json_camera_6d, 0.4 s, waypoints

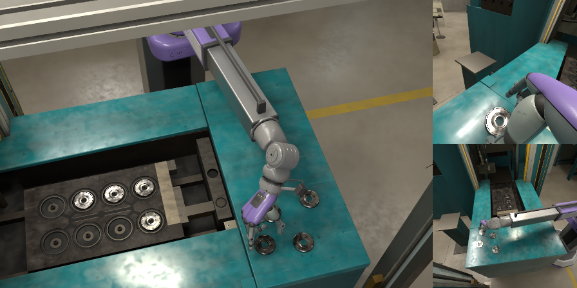R 128 250 1403, 25 83 50, -86 43 -28, 47, tips 16 2 122, 15 93 121, 7 36 86, -9 31 78, -18 32 70. Base. Camera 1475, 1 -57 -82
{"arm": {"position": [0.128, 0.250, 1.403], "rotation": [0.449, 0.362, -0.817, -0.858, 0.430, -0.281], "gripper": 0.047, "thumb": [0.016, 0.002, 0.122], "index": [0.015, 0.093, 0.121], "middle": [0.007, 0.036, 0.086], "ring": [-0.009, 0.031, 0.078], "little": [-0.018, 0.032, 0.070]}, "base": [0.000, 0.000, 0.000]}

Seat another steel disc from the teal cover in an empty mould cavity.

{"arm": {"position": [0.130, 0.254, 1.410], "rotation": [0.449, 0.363, -0.817, -0.858, 0.431, -0.280], "gripper": 0.048, "thumb": [0.016, 0.002, 0.122], "index": [0.015, 0.093, 0.121], "middle": [0.006, 0.036, 0.086], "ring": [-0.009, 0.031, 0.077], "little": [-0.018, 0.032, 0.070]}, "base": [0.000, 0.000, 0.000]}
